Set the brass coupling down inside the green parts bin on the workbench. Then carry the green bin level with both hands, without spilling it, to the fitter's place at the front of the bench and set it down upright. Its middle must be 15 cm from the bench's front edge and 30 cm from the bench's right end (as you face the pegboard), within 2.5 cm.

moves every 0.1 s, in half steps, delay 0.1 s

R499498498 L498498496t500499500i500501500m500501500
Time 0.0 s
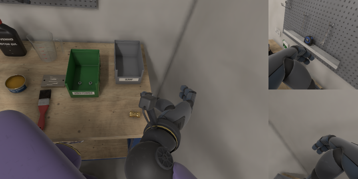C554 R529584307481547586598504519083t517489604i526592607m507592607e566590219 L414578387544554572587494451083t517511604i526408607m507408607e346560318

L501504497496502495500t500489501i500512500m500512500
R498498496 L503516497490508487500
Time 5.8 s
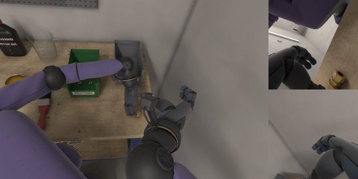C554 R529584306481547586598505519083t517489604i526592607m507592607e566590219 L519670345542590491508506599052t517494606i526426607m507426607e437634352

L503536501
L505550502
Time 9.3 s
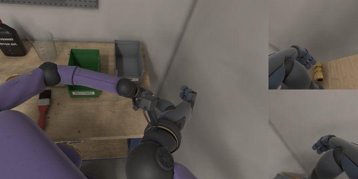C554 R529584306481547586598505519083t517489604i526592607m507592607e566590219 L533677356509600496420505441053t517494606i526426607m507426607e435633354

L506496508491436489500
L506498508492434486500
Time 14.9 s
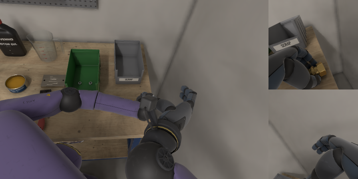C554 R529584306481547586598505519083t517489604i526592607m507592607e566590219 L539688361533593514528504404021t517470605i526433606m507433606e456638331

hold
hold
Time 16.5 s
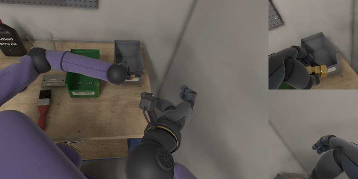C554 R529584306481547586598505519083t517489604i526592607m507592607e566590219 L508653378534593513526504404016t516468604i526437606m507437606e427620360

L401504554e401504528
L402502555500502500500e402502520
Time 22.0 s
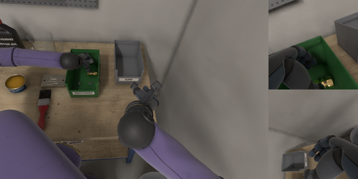C554 R515604324467526591568574503033t517517605i526566606m507566606e563603239 L460670405534593512524503403046t517489605i526427606m507427606e376628364

R468544536492520553500 L491416499507518510500t500493500i500505500m500502500e490462502
R465544535491520554500 L486440502511528515500t500501500i500501500
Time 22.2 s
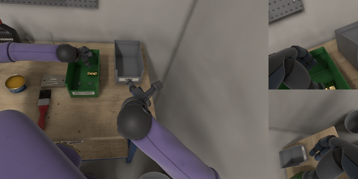C554 R512609328469522592551586496038t517514605i526567606m507567606e561608244 L459660405533594511520505402042t517488606i526430606m507430606e375624364

R467544534490522552500 L481468502512536519500t500493499i500505499m500503499
R467542534487522551500 L479486502513540520500t500503500i500501500m500501500
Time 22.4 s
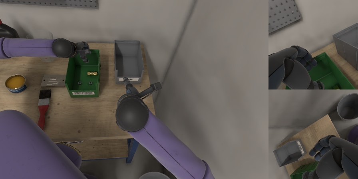C554 R508614332472520594533594490038t517514605i526568606m507568606e559612248 L458655406528595512508510401039t517486606i526431606m507431606e372620364

R466542532486522549500 L479492502514540522500t500502500
R468542531484524548500 L481494502514540522500i500499501m500499501
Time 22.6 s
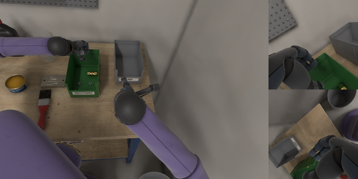C554 R504619337476520595513598483038t517513605i526568606m507568606e556617253 L455654406523597513492515401037t517485605i526433606m507433606e369619363

R468540531484526548500 L480494500514540522500
R468540531482526549500 L478492501513540520500i500499500m500499500
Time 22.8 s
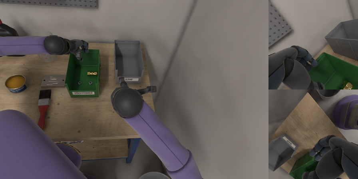C554 R501624340482522596493597476038t517513605i526568606m507568606e553621256 L453654407517597515476519405040t517487605i526432607m507432607e366619362

R467538529481526547500 L478492501513540520500
R467538529480526545500 L480492500515540520500
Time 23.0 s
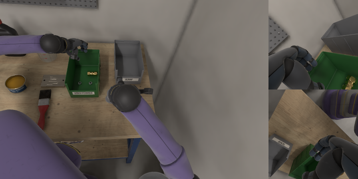C554 R497628344487526596473592471038t517513605i526568606m507568606e549625260 L450653407512598518461521411040t517488605i526432607m507432607e363618360

R468536531480526545500 L480492500516540522500
R468536531478528544500 L478492501514540522500
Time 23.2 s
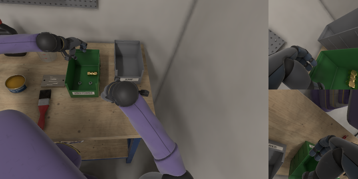C554 R494633348491531595455584468038t517513605i526568606m507568606e546629263 L448653407507597522446523419041t517488605i526431606m507431606e360617359

R467534529475528543500 L478492501513540520500
R467534529475528543500 L478492501513540520500
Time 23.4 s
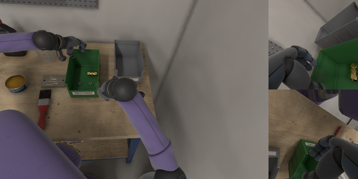C554 R490637352496539592439572467038t517513605i526568606m507568606e541632266 L446652408503596526433521429041t517488605i526431606m507431606e357617358

R469532529475528543500 L480492500514540522500
R469532529474528542500e473498518 L480492500514540522500
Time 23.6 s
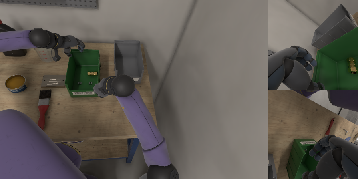C554 R487641355498547588425557468038t517513605i526568606m507568606e537635268 L443652409500595531421519441041t517488605i526431606m507431606e355616356

R467530529474528540500e484474518 L480494500514540522500
R471526530473528538500e484470518 L478494501513538520500
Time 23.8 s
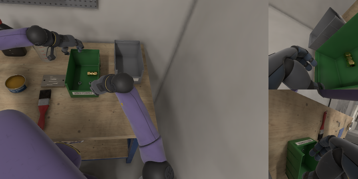C554 R483645359499556583414542471038t517513605i526568606m507568606e534635270 L441651409497593536412515455041t517488605i526431606m507431606e353616356

R472526527473526538500e478478520 L480494498512536519500
R475522524476522534500e476482519 L482494499512532517500
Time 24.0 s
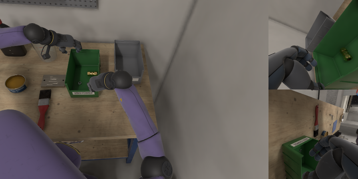C554 R480648362499564577406526477038t517513605i526568606m507568606e532632272 L439651409496591541406510468041t517488605i526431606m507431606e352615355

R478518520480520528500e475486517 L484494498511528515500
R483514516483516522500e478488514 L488494498508522514500
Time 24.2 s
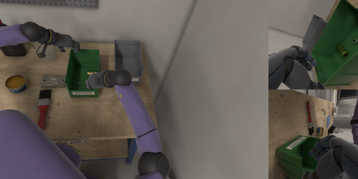C554 R477651365497571570402512483038t517513605i526568606m507568606e530630274 L437650410496589546402506479041t517488605i526431606m507431606e351615354

R488510512486514517500e481488512 L490494498507518510500
R492504508492508512500e487490510 L495496498505512507500
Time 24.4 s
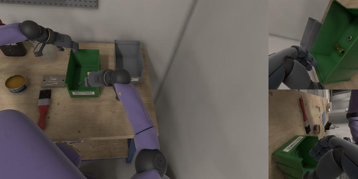C554 R476653366495575566401504488038t517513605i526568606m507568606e527629276 L436650410495587548401502487041t517488605i526431606m507431606e350615353

R496502502498504505500
hold
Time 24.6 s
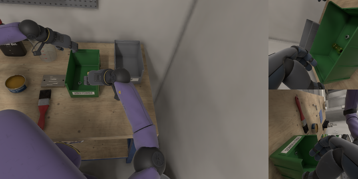C554 R475654368494577564400500491038t517513605i526568606m507568606e526627277 L435650410496586550400500491041t517488605i526431606m507431606e350615353

L500496496
R500496496
hold
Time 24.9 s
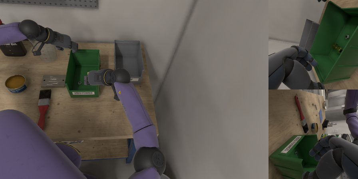C554 R475654367494576564400500491038t517513605i526568606m507568606e526627277 L435650410495586550400500491041t517488605i526431606m507431606e350615353

hold
R501494493 L502496495
R501492493
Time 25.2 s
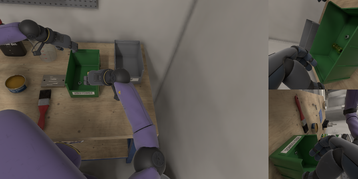C554 R475654367494576564400500491038t517513605i526568606m507568606e526627277 L435650410495587550400500491041t517488605i526431606m507431606e350615353

L502496495
hold
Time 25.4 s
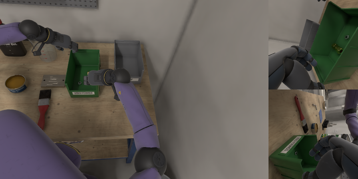C554 R475653367495576564400500491038t517513605i526568606m507568606e527627276 L435650410495587550400500491041t517488605i526431606m507431606e350615353

hold
R494512502t500501500 L504514498t500495500i500505500m500505500
R490526511t500507500i500495500m500498500e479498511 L506530499
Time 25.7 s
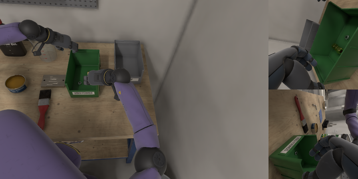C554 R475653367495576564400500491038t517513605i526568606m507568606e527627276 L435650410495587550400500491041t517488605i526431606m507431606e350615353

R490534513t500503500i500497500m500497500e476496515 L503546503t500495500i500505500m500505500
R494534511t500509499i500494499m500497500e479496511 L502550504t500498500i500501500m500501500
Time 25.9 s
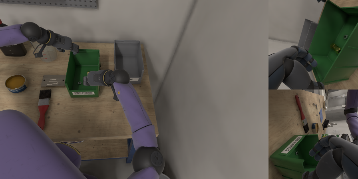C554 R474657368494577564400500491037t517515605i526567606m507567606e525627277 L436653410495587550400500491035t517485606i526434606m507434606e350615354

R497536508500500500500t500499500i500500501m500500501e478502509 L499548503t501492499i500505499m500503500
R499532507t500507499i500495499m500498500e479504507 L501538502t500498500i500502500m500501500
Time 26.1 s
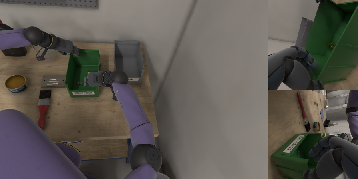C554 R473661370494577564400500491031t517518605i526565606m507565606e523627278 L436659411495587550400500491031t517483606i526436606m507436606e351616354

R500528504t500496501i500500501m500500501 L500530500500502500500t501492498i500507498m500504499
R501522502 L499522498t500503500i500499500m500499500
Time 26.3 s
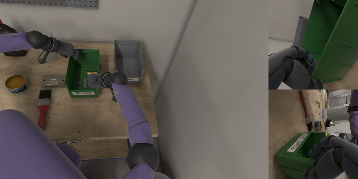C554 R473664371494577564400500491029t517519605i526564607m507564607e521627279 L436664412495587550400500491026t517480605i526438606m507438606e351617354

R501510497i500501500m500501500 L499510498i500499500m500499500
R501500497
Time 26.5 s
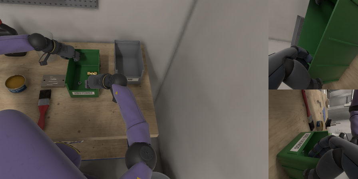C554 R473667372494577564400500491029t517518605i526563607m507563607e520628279 L436667412496587550400500492022t517478605i526440606m507440606e351618354

hold
hold
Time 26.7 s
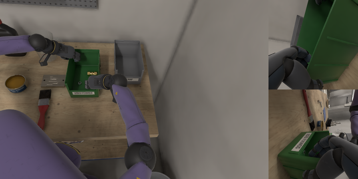C554 R473668372494577564400500491032t517516606i526564607m507564607e520629279 L436667412496587550400500491028t517481605i526438606m507438606e351618354

Rt500506500i500495500m500495500 Lt500496500i500504500m500504500
hold
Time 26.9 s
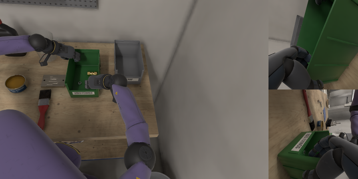C554 R473668372494577564400500491032t517516606i526564606m507564606e519629279 L436667412496587550400500491029t517482605i526438606m507438606e351618354

Li500504500m500504500
Rt500505500i500495500m500495500 Lt500497500i500504500m500504500
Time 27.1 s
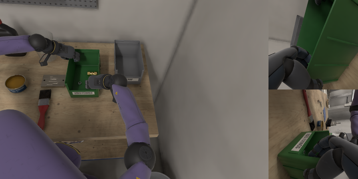C554 R473668372494577564400500491023t517521606i526560606m507560606e519629279 L436667412496587550400500491023t517479605i526441606m507441606e351618354

Rt500504500i500495500m500495500 Lt500497500i500504500m500504500
Rt500504500i500495500m500495500 Li500504500m500504500
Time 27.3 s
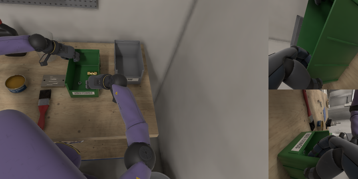C554 R473668372494577564400500491019t517523606i526558606m507558606e519629279 L436667412496587550400500491019t517478605i526443606m507443606e351618354

Rt500504500i500495500m500495500 Lt499497500i500504500m500504500
Rt500505500i500495500m500495500 Lt499497500i500504500m500504500
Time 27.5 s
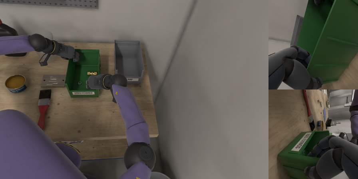C554 R473668372494577564400500491014t517525606i526554606m507554606e519629279 L436667412496587550400500491015t517476605i526445606m507445606e351618354

Rt500499500i500495500m500495500 Lt500497500i500504500m500504500
Rt500499500i500495500m500495500 Lt500502500i500504500m500504500
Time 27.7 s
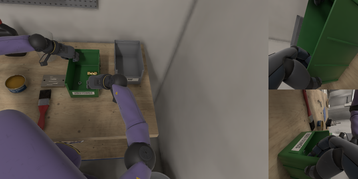C554 R473668372494577564400500491009t517527606i526551606m507551606e519629279 L436667412496587550400500491011t517475605i526448606m507448606e351618354

Ri500495500m500495500 Li500504500m500504500
Ri500495500m500495500 Li500504500m500504500
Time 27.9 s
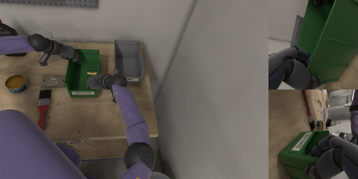C554 R473668372494577564400500491008t517525606i526549606m507549606e519629279 L436667412496587550400500491009t517475605i526450606m507450606e351618354

Rt500505499i500499499m500499500 Li500504500m500504500
Rt501514497i500494497m500497499 Li500504500m500504500
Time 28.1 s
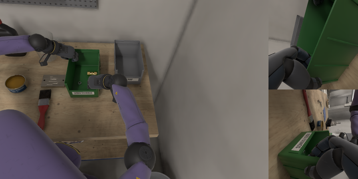C554 R473668372494577564400500491005t517525606i526546606m507546606e519629279 L436667412496587550400500491009t517477605i526452606m507452606e351618354

Rt500506500i500498500m500498500 Lt501494499i500503499m500501500
Rt500506498i500496498m500498499 Lt500495500i500502500m500502500
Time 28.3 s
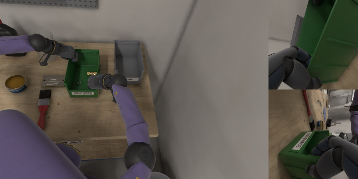C554 R473668372494577564400500491000t517530605i526545606m507545606e519629279 L436667412496587550400500491007t517477605i526455606m507455606e351618354

Rt501514495i500489495m500494498
R500498496t502523489i500484490m500491495 Lt500497501
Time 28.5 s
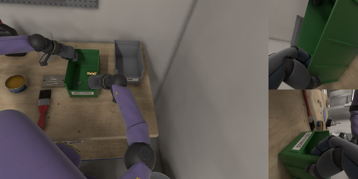C554 R473668372494577564400500491000t517530606i526545606m507545606e519629279 L436667412496587550400500491002t517473605i526455606m507455606e351618354

Lt500496500i500499500m500499500
Rt502523490i500484491m500491496 Lt500498500i500502500m500501500
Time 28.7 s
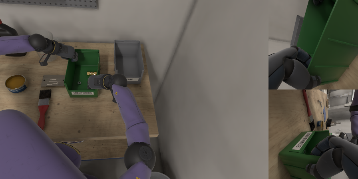C554 R473668372494577564400500491000t517531605i526544606m507544606e519629279 L436667412496587550400500491001t517472606i526455606m507455606e351618354

Lt501489496i500508496m500504498
Lt502481492i500515492m500508496
Lt503477490i500517490m500509495
hold
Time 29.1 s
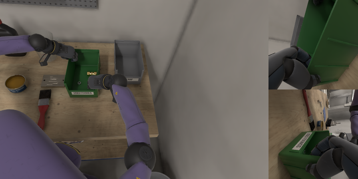C554 R473668372494577564400500491000t517531605i526543606m507543606e519629279 L436667412496587550400500491000t517470605i526457606m507457606e351618354

Lt502477490m500509495
Lm500509496
hold
R500494496 L501494497
R500482496 L501482497
R500464496e502474504 L500466496
